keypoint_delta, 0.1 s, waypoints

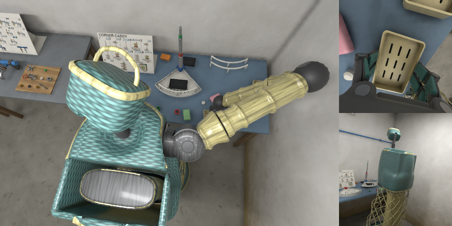R 243 1270 449, -1 100 0, 1 0 -100, 85. Base. Camera 1297, -6 94 35, 100 6 0

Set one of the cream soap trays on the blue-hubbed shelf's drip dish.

R499481500501500494501501507 B500500500
